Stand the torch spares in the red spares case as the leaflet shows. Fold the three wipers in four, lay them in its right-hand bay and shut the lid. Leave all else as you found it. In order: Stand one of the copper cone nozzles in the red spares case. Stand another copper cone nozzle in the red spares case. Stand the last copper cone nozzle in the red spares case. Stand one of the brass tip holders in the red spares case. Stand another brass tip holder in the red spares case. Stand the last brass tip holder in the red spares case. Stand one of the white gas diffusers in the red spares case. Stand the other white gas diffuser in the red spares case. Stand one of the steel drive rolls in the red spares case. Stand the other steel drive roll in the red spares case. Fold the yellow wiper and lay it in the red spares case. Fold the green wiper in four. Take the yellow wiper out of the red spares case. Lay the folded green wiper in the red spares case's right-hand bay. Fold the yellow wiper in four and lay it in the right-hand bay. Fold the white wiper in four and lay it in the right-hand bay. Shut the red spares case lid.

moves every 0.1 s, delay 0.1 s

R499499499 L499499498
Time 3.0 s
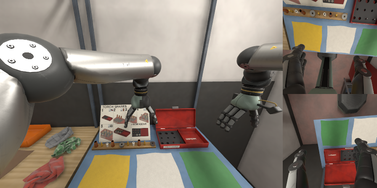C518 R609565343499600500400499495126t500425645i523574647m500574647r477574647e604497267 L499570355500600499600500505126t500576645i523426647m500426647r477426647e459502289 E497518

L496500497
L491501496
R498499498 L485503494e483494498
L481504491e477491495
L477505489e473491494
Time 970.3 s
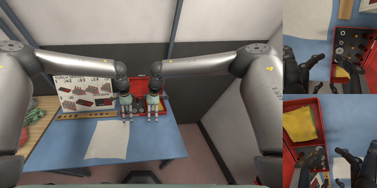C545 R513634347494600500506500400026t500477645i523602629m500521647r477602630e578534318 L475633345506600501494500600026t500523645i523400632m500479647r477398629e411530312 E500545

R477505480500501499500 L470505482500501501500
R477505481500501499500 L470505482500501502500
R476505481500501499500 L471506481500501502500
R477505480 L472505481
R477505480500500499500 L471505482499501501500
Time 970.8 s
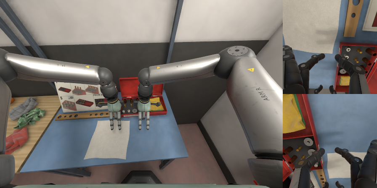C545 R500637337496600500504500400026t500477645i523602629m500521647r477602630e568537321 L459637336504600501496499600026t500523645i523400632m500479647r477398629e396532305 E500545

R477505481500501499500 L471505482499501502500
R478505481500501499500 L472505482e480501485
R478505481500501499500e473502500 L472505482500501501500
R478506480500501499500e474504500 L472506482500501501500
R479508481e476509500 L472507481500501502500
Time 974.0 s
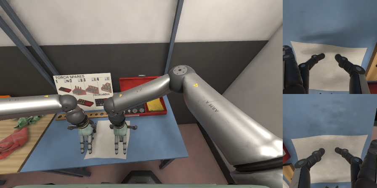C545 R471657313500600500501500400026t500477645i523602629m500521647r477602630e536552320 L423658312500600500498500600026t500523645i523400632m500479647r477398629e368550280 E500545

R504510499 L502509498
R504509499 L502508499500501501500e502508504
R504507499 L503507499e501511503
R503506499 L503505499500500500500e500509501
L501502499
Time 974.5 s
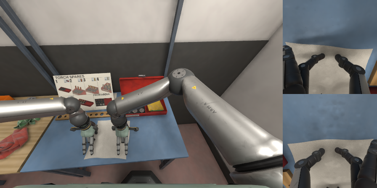C545 R473662313500600500501500400026t500477645i523602629m500521647r477602630e537555320 L423663312500600500499500600026t500523645i523400632m500479647r477398629e369555281 E500545

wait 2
R501499499
hold
R501500499 L501500499
R501501499 L501501499
R501502499 L501502499
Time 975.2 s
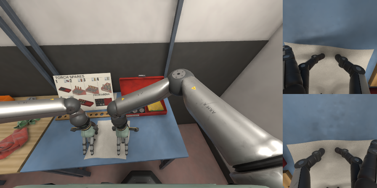C545 R473662313500600500501500400026t500477645i523602629m500521647r477602630e537555320 L423663312500600500499500600026t500523645i523400632m500479647r477398629e369555281 E500545

R501502499 L501502499
R501502499 L501502499
R501502499
hold
R501502500
hold
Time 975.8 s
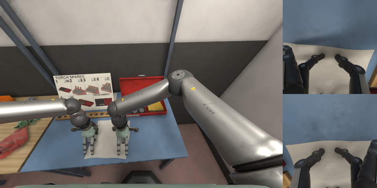C545 R472663313500600500501500400026t500477645i523602629m500521646r477602630e536556320 L423663313500600500499500600026t500522645i523400632m500479646r477398629e369555282 E500545

hold
Rt500501500m500500501 Lt500499500i500497498m500501500
Rt500505500m500496500 Lt500495500m500504500
hold
L501502498m500504500
Rt500505500m500497501 Lt500496500m500504500
Rm500497501 Lt500496500m500504500
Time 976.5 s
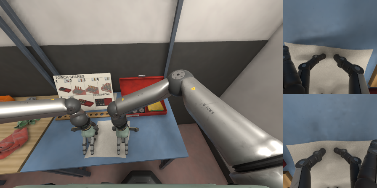C545 R472663313500600501501501400019t500480645i523602629m500517646r477602630e536556320 L423663313500600501499499600017t500518644i523398629m500483646r477398629e369555281 E500545

Rt500505500m500496501 Lm500504501
Rt500505500m500496500 Lt500497501m500504501
Rm500496500 Lt500497501m500504501
Rt500505500m500496500 Lt500496501m500504501
Rm500496500 Lt500496500m500505500
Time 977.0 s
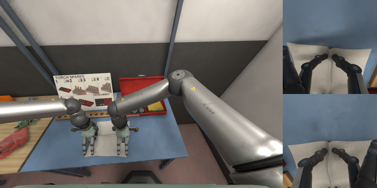C545 R472663313500600500501500400008t500485645i523602629m500512646r477602630e536556320 L423663313500600500499500600007t500513645i523398629m500489647r477398629e369555281 E500545

R501501498500500500500t500505500m500496500 Lt500496500m500505500
Rt500505500m500496500 L500502498t500496500m500505500
R501502498t500505500m500496500 Lt500496500m500505500
Rt500505500m500496500 Lt500501500m500501500
Rt500505500m500495500 L500502498t500495498i500501501m500508497r500501501
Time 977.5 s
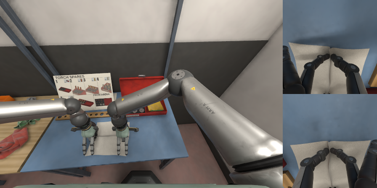C545 R472663313500600501501501400000t500490646i523602629m500508647r477602630e536556320 L423663313500600500499500600000t500511645i523398629m500493647r477398629e368555281 E500545

Rt500506500 Lt500490496i500506505m500515493r500503503
Rt500504498m500496498 Lt500487494m500519490r500506505
R501502499t500509496i500498502m500488495r500498501 Li500506505r500506505
Rt500514494i500495504m500481491r500495504 Li500506505r500506505
Rt500515493i500492506m500479490r500494505 Li500506505r500506505
Ri500493506r500494505 Li500507505r500507505
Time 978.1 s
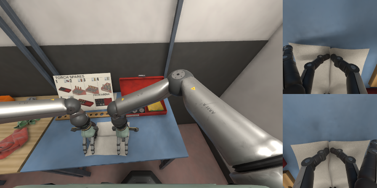C545 R472663313500600501501501400000t500490646i523599632m500507647r477599632e536555320 L423663312500600500499500600000t500510645i523405635m500493647r477404635e368555281 E500545

Ri500494505r500494505 Li500506504r500507504
Ri500493505r500493505 Li500503502r500507504
R501502498r500493505 Li500504502r500507504
Rr500493504 Li500504502r500507504
Ri500496503r500494504 Lr500507504
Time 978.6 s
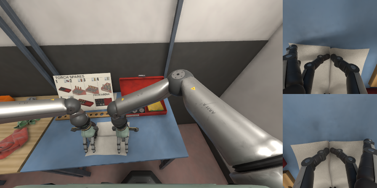C545 R472663313500600501501501400000t500490646i523589640m500507647r477590639e536555320 L423663312500600500499500600000t500510645i523413641m500493647r477414641e368555281 E500545

Ri500495503r500495503 Li500504502r500507503
Ri500496502r500495503 Li500505502
Ri500500499r500498501
Ri500499500r500498501 Li500504502
Ri500497502 Li500503502
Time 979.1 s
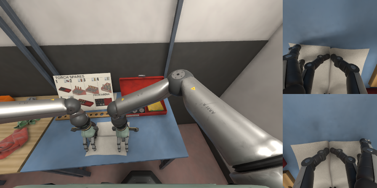C545 R472663313500600501501501400000t500490646i523585642m500507647r477583643e536555320 L423663312500600500499500600000t500510645i523419644m500493647r477422645e368555281 E500545

Ri500494503r500499500
Li500502501
Ri500498501r500498501 Li500501500
Ri500498501r500497501
Rt500514494m500481491 Lt500488495m500518491
R501500498t500513494i500499500m500482492 L500500498t500489495m500517492
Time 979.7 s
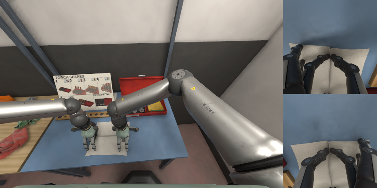C545 R472663313500600501501501400000t500490646i523579645m500507647r477579644e536555320 L423663312500600500499500600000t500510645i523422645m500493647r477422645e368555281 E500545

R501498498i500499500m500483492r500498501 L500498498m500516493
R501494499i500499500 L501495499t500490496
R502491499t500512495 L501491499m500515493
R502489498m500484493 L501488499
R502487499 L502487499
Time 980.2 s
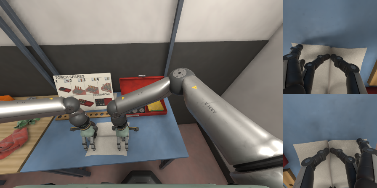C545 R473659313500600500501500400000t500490646i523577645m500507647r477578645e538553320 L423660312500600500499500600000t500510645i523422645m500494647r477422645e368554280 E500545

R501486500 L502486499
R501485500 L501485499
R501485499499499500500 L501484499
R501484499 L501484499m500514493
R501484499 L501484499
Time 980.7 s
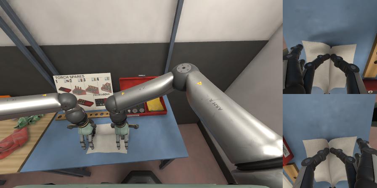C545 R473652313500600500502500400000t500490646i523577645m500507647r477578645e539549320 L423652312500600500499500600000t500510645i523422645m500493647r477422645e367551278 E500545

R502485498 L502484499499500500500
R502485498 L502484499
R502484499 L502484499
R502485499 L502485498
R502485499e502488499 L502485499
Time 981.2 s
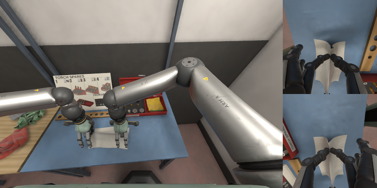C545 R473643313500600500502500400000t500490646i523577645m500507647r477578645e541544320 L424644312500600499499501600000t500510645i523422645m500493647r477422645e366548277 E500545

R502485499e499481497 L502485499
R502485499e498479496 L502484499t500491496e500490498
R502484498e500484497 L502484498500499500500e500487498
R502485498e502490498 L502484499e500487499
R502486499 L502486499e500491499
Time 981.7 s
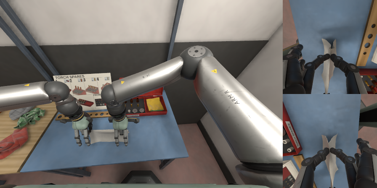C545 R474635313500600500502500400000t500490646i523577645m500507647r477578645e542535319 L424636312500600500498500600000t500510645i523422645m500493647r477422645e367542276 E500545

R502488499 L502488499e500493499
R502489499 L501489499e502493500
R501491498m500485493 L501491499e500493499
R501493498 L502493498e501494500
R502495499 L502495499e502493501
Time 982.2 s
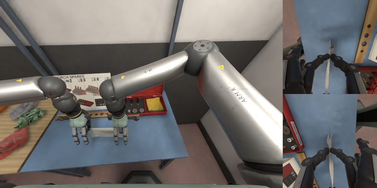C545 R474630312500600500502500400000t500490646i523577645m500507647r477578645e543531318 L425631312500600499498501600000t500510645i523422645m500493647r477422645e367539275 E500545

L501497499
hold
L501499499
hold
hold
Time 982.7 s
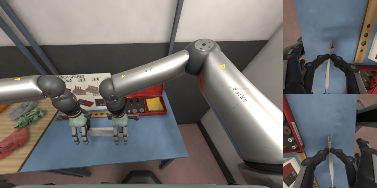C545 R474630312500600500502500400000t500490646i523577645m500507647r477578645e543531318 L425630312500600499498501600000t500510645i523422645m500493647r477422645e367537275 E500545

hold
hold
hold
hold
hold
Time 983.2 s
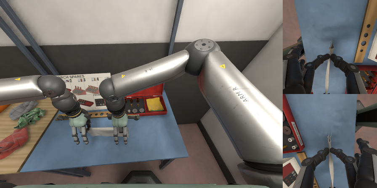C545 R474630312500600500502500400000t500490646i523577645m500507647r477578645e543531318 L425630312500600499498501600000t500510645i523422645m500493647r477422645e367537275 E500545

hold
hold
hold
hold
hold
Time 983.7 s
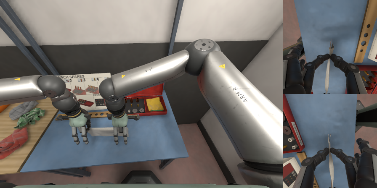C545 R474630312500600500502500400000t500490646i523577645m500507647r477578645e543531318 L425630312500600499498501600000t500510645i523422645m500493647r477422645e367537275 E500545

hold
hold
hold
hold
hold
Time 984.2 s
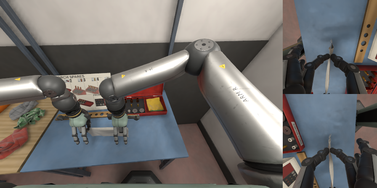C545 R474630312500600500502500400000t500490646i523577645m500507647r477578645e543531318 L425630312500600499498501600000t500510645i523422645m500493647r477422645e367537275 E500545

hold
hold
hold
hold
hold
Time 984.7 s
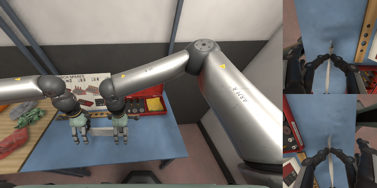C545 R474630312500600500502500400000t500490646i523577645m500507647r477578645e543531318 L425630312500600499498501600000t500510645i523422645m500493647r477422645e367537275 E500545

hold
hold
hold
hold
hold
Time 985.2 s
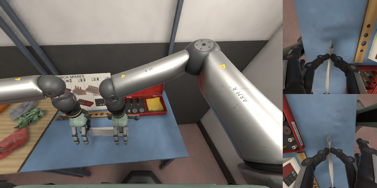C545 R474630312500600500502500400000t500490646i523577645m500507647r477578645e543531318 L425630312500600499498501600000t500510645i523422645m500493647r477422645e367537275 E500545

hold
hold
hold
hold
hold
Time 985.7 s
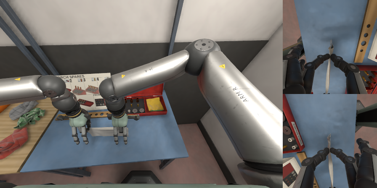C545 R474630312500600500502500400000t500490646i523577645m500507647r477578645e543531318 L425630312500600499498501600000t500510645i523422645m500493647r477422645e367537275 E500545

hold
hold
hold
hold
hold
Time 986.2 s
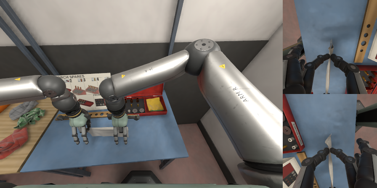C545 R474630312500600500502500400000t500490646i523577645m500507647r477578645e543531318 L425630312500600499498501600000t500510645i523422645m500493647r477422645e367537275 E500545

hold
hold
R503499498 L503499498
R506499498 L506499498
R509499498 L509499497
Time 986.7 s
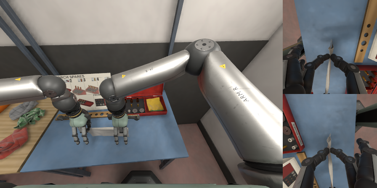C545 R475630312500600500502500400000t500490646i523577645m500507647r477578645e544531318 L426630311500600499498501600000t500510645i523422645m500493647r477422645e368537276 E500545

R511499497 L512498497
R513499496 L514498496
R515499496 L515499495
R518499495500499500500 L518499495501499500500
R520498495 L520498495
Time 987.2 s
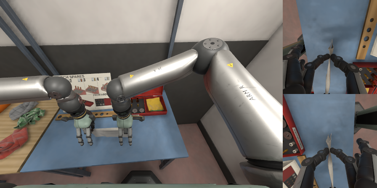C545 R482629311500600500502500400000t500490646i523577645m500507647r477578645e551531319 L433630310500600500498500600000t500510645i523422645m500493647r477422645e371535281 E500545

R521498495 L522498494
R523499495 L523499493e514491517
R523499495500499500500 L524499493500499499500
R523498495 L524498493
R523498494 L524498493500499500500
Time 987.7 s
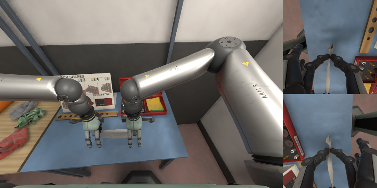C545 R494629309500600500504500400000t500491646i523577645m500507647r477578645e561530320 L445630307500600500497500600000t500510645i523422645m500493647r477422645e379532291 E500545

R523499494500499500500 L523498494
R524499495e521496497 L524499494
R524499495 L524499494500499500500
R523499495 L524499494
R523499495500499499500 L524498494
